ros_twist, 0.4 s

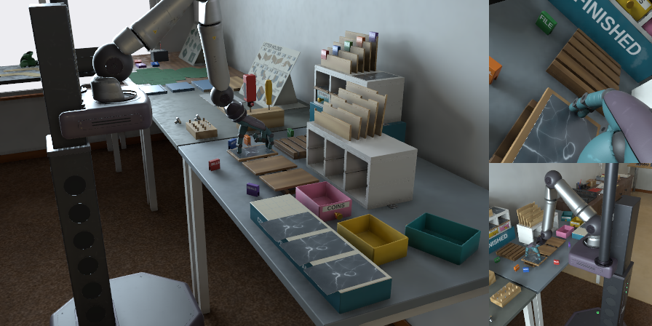R 512 29 37, 1 0 -100, 100 4 1, 96, tips 15 -8 123, 24 104 124, 6 106 125, -10 40 66, -22 39 59. Base. Camera -107 -1519 630, 33 87 -36, 93 -36 -3

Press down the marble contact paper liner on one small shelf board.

twist: {linear: {x: 0.000, y: 0.000, z: 0.016}, angular: {x: 0.00, y: 0.00, z: 0.00}}
gripper: {position: 0.090}
thumb: {thumb_x: 0.001, thumb_y: 0.017, thumb_z: 0.004}
index: {index_x: 0.000, index_y: -0.016, index_z: 0.001}
middle: {middle_x: 0.000, middle_y: 0.006, middle_z: 0.000}
ring: {ring_x: 0.000, ring_y: 0.000, ring_z: 0.000}
little: {little_x: 0.000, little_y: 0.000, little_z: 0.000}
cmd_vel: {linear: {x: 0.000, y: 0.000}, angular: {z: 0.000}}
